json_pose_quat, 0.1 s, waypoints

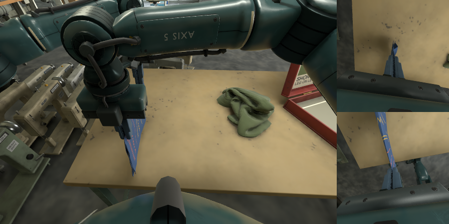R 323 97 199, 0 0 -100, -1 -100 0, 2. L 540 95 197, 1 0 -100, -2 -100 0, 2. Base. Head 0 45. Camera 111 0 480, 71 0 -71, 0 -100 0
{"right": {"position": [0.323, 0.097, 0.199], "rotation": [0.002, 1.000, -0.006, 0.002], "gripper": 0.002}, "left": {"position": [0.540, 0.095, 0.197], "rotation": [0.001, 1.000, -0.009, 0.003], "gripper": 0.002}, "base": [0.000, 0.000, 0.000], "head": [-0.001, 0.786]}

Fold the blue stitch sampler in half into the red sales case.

{"right": {"position": [0.324, 0.097, 0.199], "rotation": [0.002, 1.000, -0.007, 0.006], "gripper": 0.005}, "left": {"position": [0.541, 0.095, 0.197], "rotation": [0.003, 1.000, -0.008, 0.002], "gripper": 0.005}, "head": [0.009, 0.771]}
